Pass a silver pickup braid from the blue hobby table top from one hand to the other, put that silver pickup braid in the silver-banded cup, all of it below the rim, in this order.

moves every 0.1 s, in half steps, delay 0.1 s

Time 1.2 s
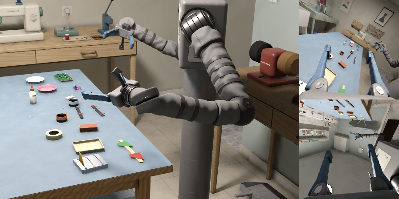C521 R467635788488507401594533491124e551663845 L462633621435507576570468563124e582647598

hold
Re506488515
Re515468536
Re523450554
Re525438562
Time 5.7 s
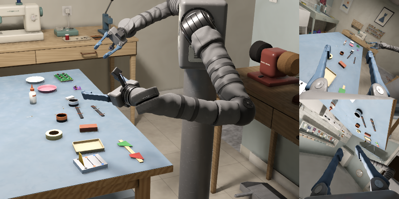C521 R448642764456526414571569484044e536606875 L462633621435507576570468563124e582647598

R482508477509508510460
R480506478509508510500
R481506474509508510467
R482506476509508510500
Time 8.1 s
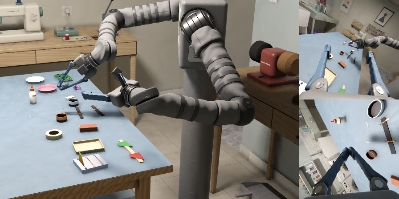C521 R410667701425566505566575494000e464608783 L462633621435507576570468563124e582647598

R479580489
R479576499
R482562502
R488544503500500500500
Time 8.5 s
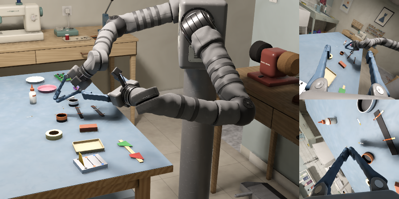C521 R406681699429570510570571491000e466616773 L462633621435507576570468563124e582647598

R494524499
hold
hold
hold
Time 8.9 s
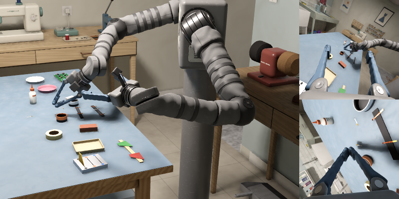C521 R405684699429570510570571491000e467617772 L462633621435507576570468563124e582647598

R500512502
R500524500498500500500
R502540500
R502548500
R502548500
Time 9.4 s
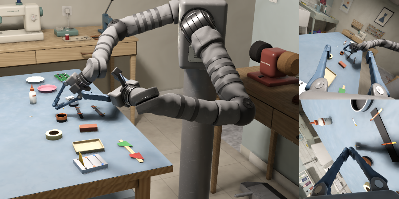C521 R405688699429570510569571490000e468620771 L462633621435507576570468563124e582647598

R502538500
R500526500
R502518500
R500510500
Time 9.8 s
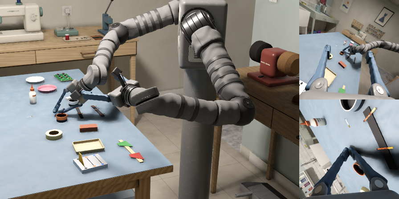C521 R406694699429570509569571490000e469622770 L462633621435507576570468563124e582647598

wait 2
R499510502
R495512505
R492512510500498498500
R489512515500496500500
R486512520500496500500
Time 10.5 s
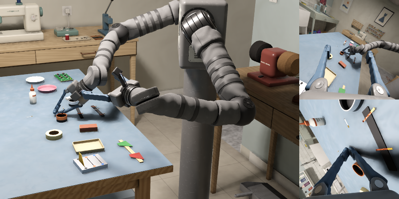C521 R405694699429570509570571491000e468622771 L462633621435507576570468563124e582647598

R485512522500496500500
R487512522500496500500
R486512520500496500500
R485512522500496500500
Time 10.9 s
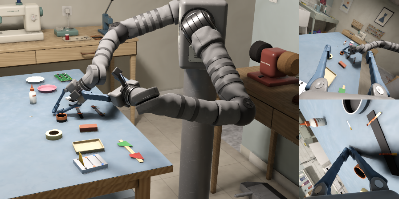C521 R404694701429570507569572492000e468622774 L462633621435507576570468563124e582647598

R485512522500496500500
R485512524500496500500
R487512522502494500500
R485512522
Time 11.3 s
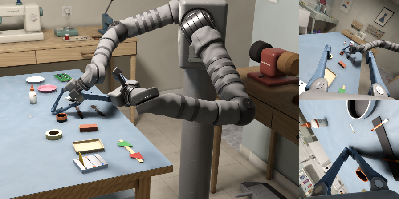C521 R402694703428570505569572494000e467621777 L462633621435507576571468563124e582647598

R485512522501496498500
R486512520500496498500
R485512522500496500500
R487512524500496500500
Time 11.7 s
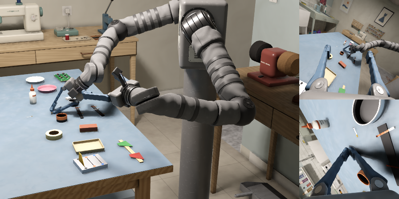C521 R400694706429570502570572496000e467620781 L462633621435507576570468563124e582647598

R487512522502496500500
R487512522502496500500
R487512522502496500500
R487512524500494500500
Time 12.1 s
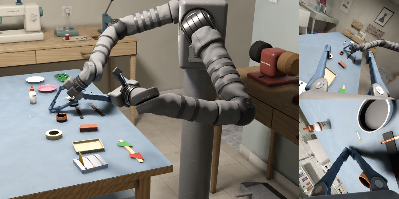C521 R399694708428570501570572498000e466619783 L462633621435507576570468563124e582647598

R487512524
R487512524500496498500
R489512523501496498500
R489514525502496500500
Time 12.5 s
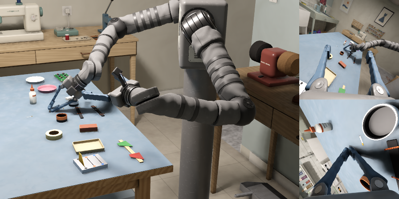C521 R397694710428569499569572500000e466619786 L462633621435507576571468563124e582647598

R491514523500494500500
R491512525
R490514527501496498500
R492514527502496500500
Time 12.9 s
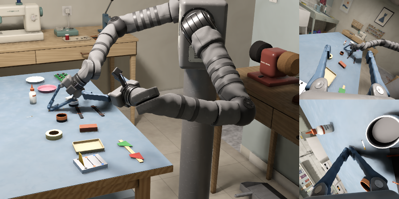C521 R396694714428569496569572502000e466618790 L462633621435507576571468563124e582647598

R493514524502496500500
R494514526502496500500
R496514526501496498500
R495514524500496498500
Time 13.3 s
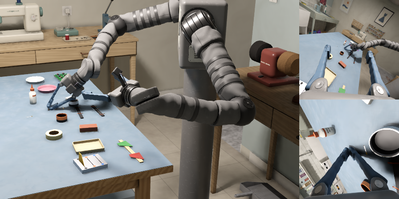C521 R395694716428569495569572504000e466617793 L462633621435507576571468563124e582647598

R496514526500496498500
R494514528502496500500
R496514528502496500500
R497514523502496500500
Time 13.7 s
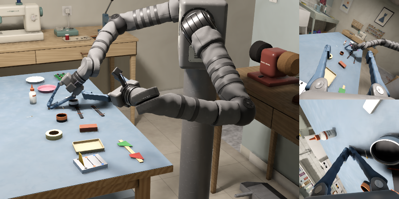C521 R394694719429570492569572506000e466616796 L462633621435507576571468563124e582647598

R497514521
R497514515
hold
hold
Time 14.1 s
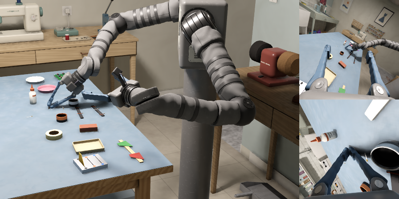C521 R394694721429569491569572507000e466616799 L462633621435507576570468563124e582647598

hold
hold
R499504504
R500492502
R502478500
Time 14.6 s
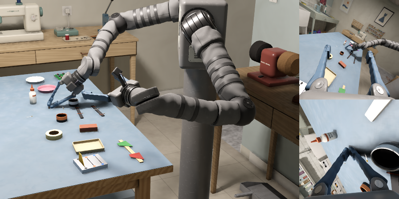C521 R394694721429570491569572507000e466616799 L462633621435507576570468563124e582647598

R504462499
R504454499
R504460501 L500500500
R502472501
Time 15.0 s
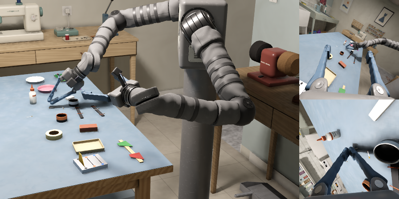C521 R395689721429570492569572507000e465613800 L462633621435507576570468563124e582647598

hold
hold
hold
hold
R499506496500488500500
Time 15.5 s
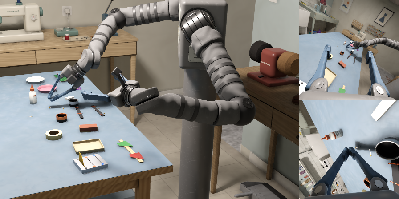C521 R395686721429570492569572507000e465610801 L462633621435507576570468563124e582647598

R498512492500476500500
R497520488500458500500e500472527
R498526484500444500500e497450523
R498530484500440500500e492430508
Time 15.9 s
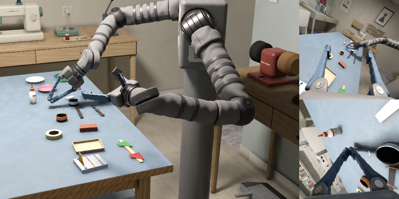C521 R395688720431570481567572518000e465610803 L462633621435507576570468563124e582647598

R499532486500446498500e489430490
R500528492500462498500e492448481
R501524498e493472481
R502520501e496488484
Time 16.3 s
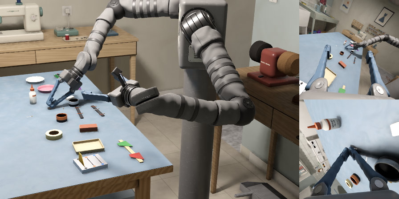C521 R394693718439570463560572536000e464599803 L462633621435507576570468563124e582647598

R502514500500496500500e497494486
R500512500e498498490
Re499502494
hold
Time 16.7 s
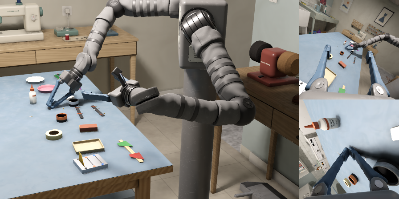C521 R394694718439569461558572538000e463597801 L462633621435507576571468563124e582647598

hold
R500512502
R499512504e498500492
R500512508e499494494
R499512515
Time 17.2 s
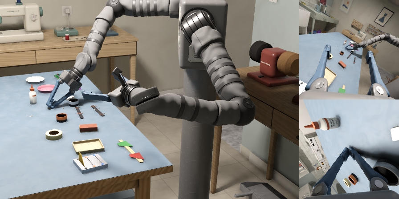C521 R394694718440570461558572538000e463596801 L462633621435507576570468563124e582647598

R498512519501502498500
R497512523
R497512523
R497512523
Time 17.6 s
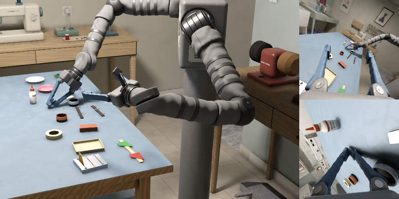C521 R394694719440570461559572538000e463594800 L462633621435507576570468563124e582647598

R499512523
R499512521
R499512521
R499512521
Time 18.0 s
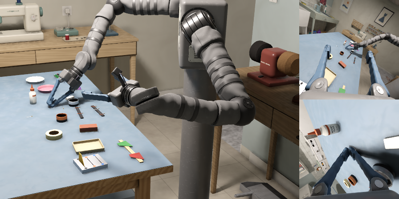C521 R394694722440570461559571538000e464594803 L462633621435507576571468563124e582647598

R499512523
R499512523
R497512523
R497512523
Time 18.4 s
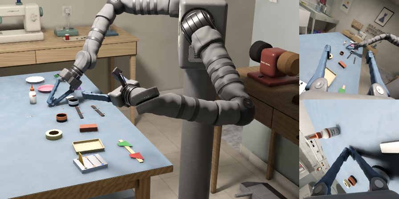C521 R393694725440570461559571538000e464594805 L462633621435507576570468563124e582647598

R497512523
R499512523502504500500
R499512521
R499512521
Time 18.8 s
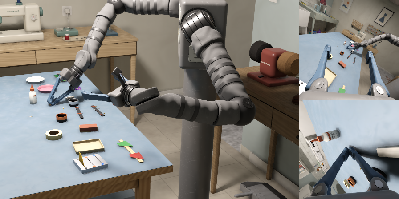C521 R393694728440570461559572538000e465594807 L462633621435507576570468563124e582647598

R499512523
R500512525
R499512523
R501512522
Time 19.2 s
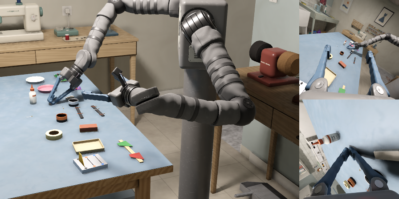C521 R393694731439570462559571537000e465593809 L462633621435507576570468563124e582647598

R501512522
R501512522
R499512523500502498500
R499512523
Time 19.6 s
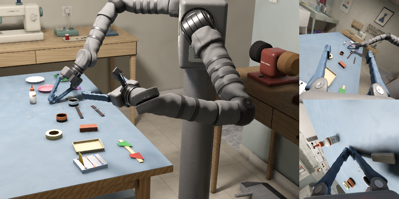C521 R393694733439570462559571537000e465593811 L462633621435507576570468563124e582647598

R499512523
R501512522
R501512520e500496502
R500512518
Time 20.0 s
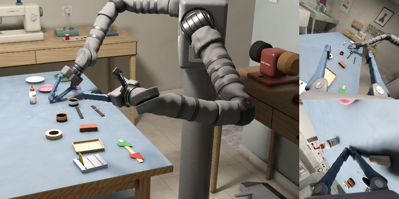C521 R393694736440570462560571537000e466593813 L462633621435507576570468563124e582647598

hold
hold
hold
hold
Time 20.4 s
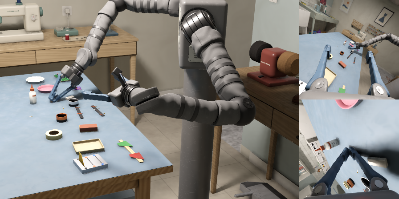C521 R393694738440570462560571537000e466592813 L462633621435507576570468563124e582647598

R500512508
R501512512
R500512516
R501512520
R501512522
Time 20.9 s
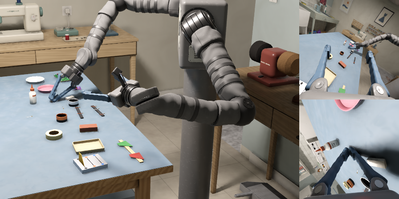C521 R392694739439570462560571537000e466591813 L462633621435507576570468563124e582647598

R501512522
R501512520501502498500
R501512520
R501512522
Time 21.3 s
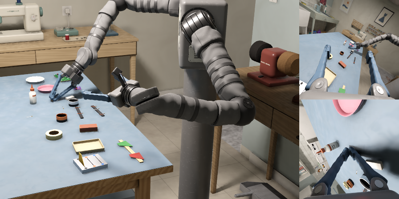C521 R392694741440570462560571537000e467591815 L462633621435507576570468563124e582647598

R502512524
R502512524
R501512522
R501512522
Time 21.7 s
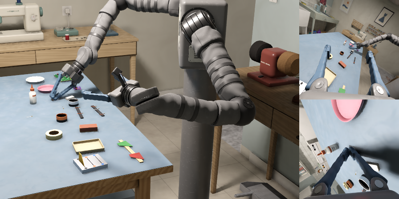C521 R392694744440570463560571537000e468591817 L462633621435507576571468563124e582647598

R503512522502502500500
R504512524
R505512521
R507512521
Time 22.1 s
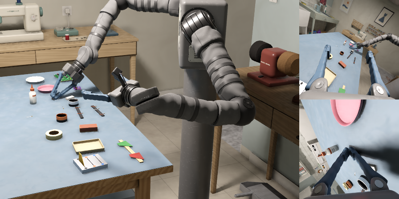C521 R393694747439570463560571537000e468591819 L462633621435507576570468563124e582647598

R507512521
R509512520501502498500
R511512520
R513512520
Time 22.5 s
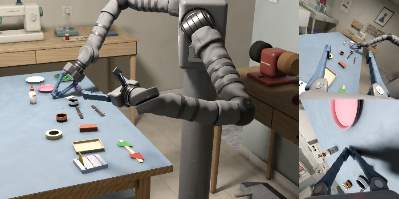C521 R393694750439570463560571536000e469590821 L462633621435507576570468563124e582647598

R513512520
R512512518
R514512517
R514512517
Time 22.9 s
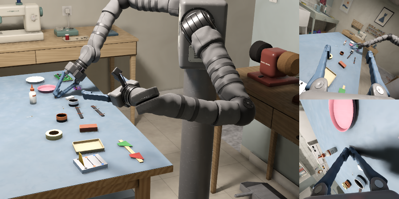C521 R395694752439571464561571536000e470590824 L462633621435507576570468563124e582647598

R516512517501502498500
R514512517
R514512517
R514512517
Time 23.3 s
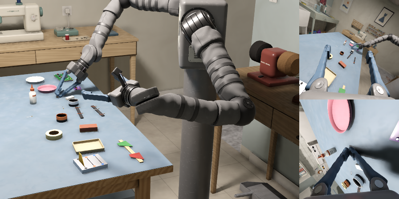C521 R397694755439571464561571536000e471590826 L462633621435507576570468563124e582647598

R514512517
R514512515
R511510514
R508502508
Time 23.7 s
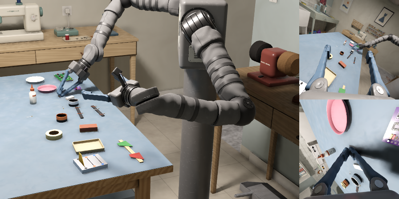C521 R398694757439571464561571536000e472590828 L462633621435507576570468563124e582647598

R505492505
R505476503
R502460501
R505456503
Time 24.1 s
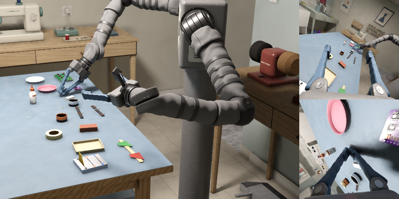C521 R399691757440571464561570536000e473586829 L462633621435507576570468563124e582647598

R505460503
R503474503
hold
hold
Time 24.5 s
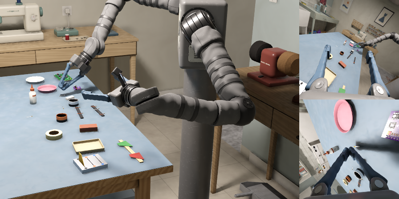C521 R400686758440571465562570536000e474581829 L462633621435507576570468563124e582647598

hold
hold
R497510497500492500500
R492520494500484500500
R488534493500476500500
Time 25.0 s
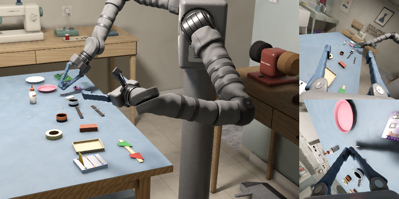C521 R400687757441572463560570538000e474582829 L462633621435507576570468563124e582647598

R488542491500472498500
R492540494500478498500e492532492
R495534497e494526493
R500524500500494500500e497518495
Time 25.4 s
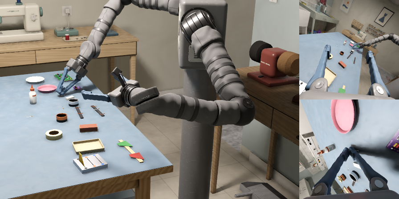C521 R398694756447572455555569546000e472587828 L462633621435507576570468563124e582647598

R500516500e497512497
Re497508497
hold
hold
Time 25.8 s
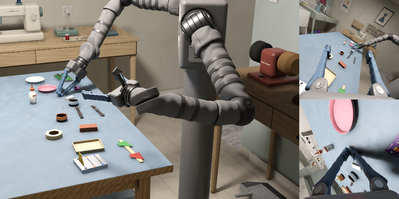C521 R398694756447572454554570546000e472588828 L462633621435507576570468563124e582647598

hold
R502512501
R507512503
R512512505500502500500
R516512508e501498504
R521512511501504498500e503494503
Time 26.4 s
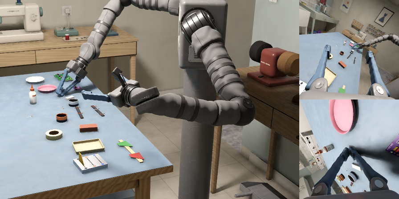C521 R398694756447571455554570546000e472588828 L462633621435507576570468563124e582647598

R521512511e503494503
R521512511501504496500e504498507
R522512513e504500509 L500500500
R524512513501504498500
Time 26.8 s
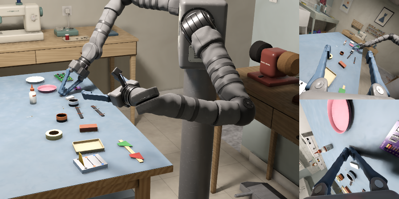C521 R400694758446572456555570546000e473586829 L462633621435507576570468563124e582647598

R522512513501504498500
R521512511501504498500
R521512511501504496500
R523512511499504496500
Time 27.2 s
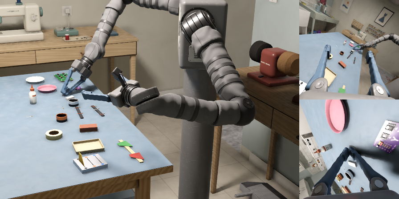C521 R403694759445572457556570545000e474585830 L462633621435507576570468563124e582647598

R523512511499504496500
R523512511500504498500
R523512511501504498500
R525512511501504498500
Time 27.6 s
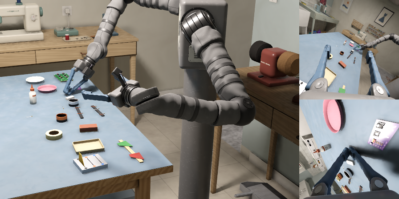C521 R406694761445572458557569544000e475585832 L462633621435507576570468563124e582647598

R525512511501504498500
R525512509501504498500
R524512507501504496500
R524512507501504496500
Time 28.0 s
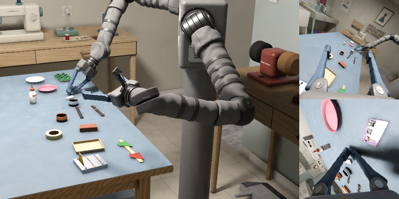C521 R409694762444572459558569543000e476584834 L462633621435507576571468563124e582647598

R524512507
R524512507501504496500
R524512505
R526512504500504498500
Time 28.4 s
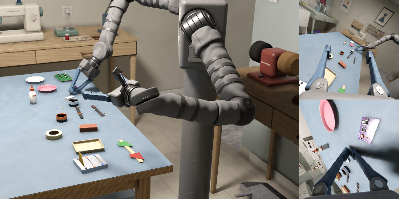C521 R412695763443573461559569542000e477583835 L462633621435507576570468563124e582647598

R526510504e511516520
R526510506498504499500e514520523
R526510506500504498500
R526510506500504500500
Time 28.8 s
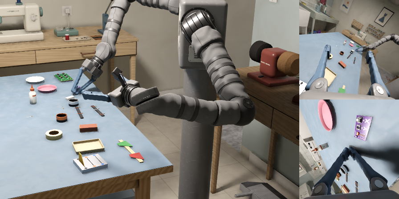C521 R415694764443572461560569541000e478584837 L462633621435507576570468563124e582647598

R524510505500504500500
R524510505498504500500
R524510505
R526510506498504499500
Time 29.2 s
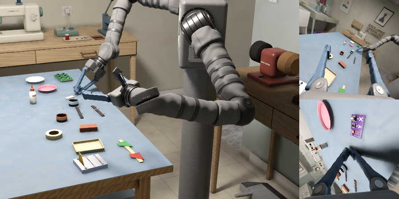C521 R418694764441571462560570539000e480586840 L462633621435507576570468563124e582647598

R526510506500504498500
R526510504500504498500
R524510505500504500500
R524510505
